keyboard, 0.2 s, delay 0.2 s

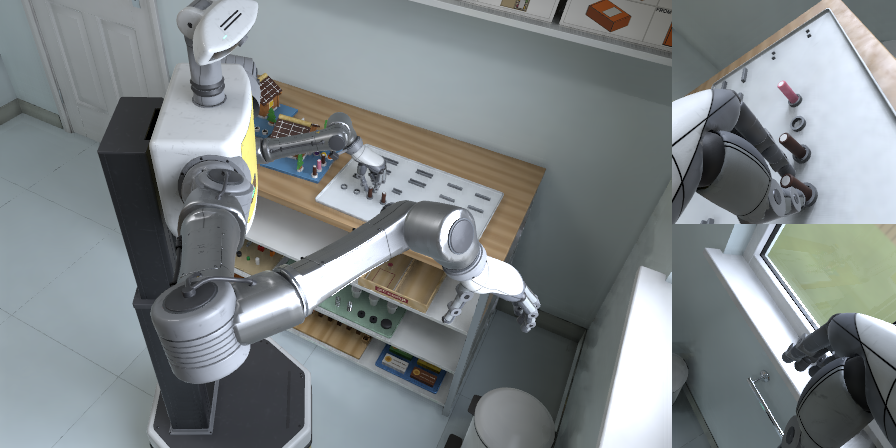R 274 769 604, 0 100 0, 100 0 3, 104, tips 9 -10 133, 25 112 135, 7 113 135, -11 113 131. L 159 1221 1453, 5 100 -1, -97 5 25, 3, tips 16 -35 135, 17 -62 137, 7 -47 80, -11 -44 71. Base. Camera 1265, 3 69 72, 100 -4 0

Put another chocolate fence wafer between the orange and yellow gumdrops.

L> r6 x3 thumb 0 -1 0 index 0 2 0 middle 0 0 -1 ring 0 0 -1
